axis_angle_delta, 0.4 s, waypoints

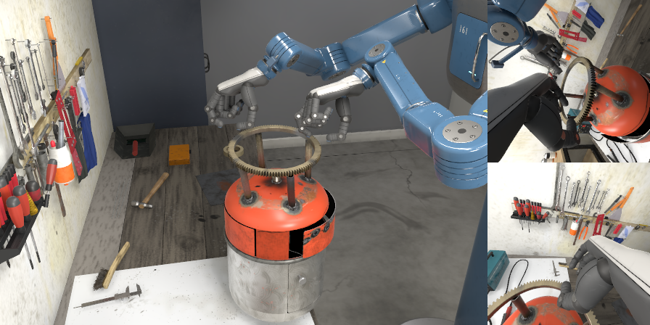R 874 -12 634, 20 33 -92, 92 -40 6, 21, tips 24 36 154, 24 97 156, 9 61 105, -14 57 93, -30 55 84. L 634 95 630, 29 38 -88, -92 38 -13, 22, tips 24 -36 155, 24 -97 157, 9 -62 105, -14 -58 93, -30 -55 85. Camera 966 1281 1218, -9 -88 -47, -99 11 -3

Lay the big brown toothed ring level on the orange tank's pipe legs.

right position: 1.3 -4.5 4.9; rotation: -0.09 0.82 0.57 0.2; gripper: 2.1; thumb: 0.0 0.0 0.0; index: 0.0 0.0 0.0; middle: 0.0 0.0 0.0; ring: 0.0 -0.1 0.0; little: 0.0 0.0 0.0
left position: -1.7 -4.3 4.1; rotation: 0.91 0.24 0.33 0.2; gripper: 2.2; thumb: 0.0 -0.1 0.0; index: 0.0 0.0 0.0; middle: 0.0 0.0 0.0; ring: 0.0 0.1 0.1; little: 0.0 0.0 0.0
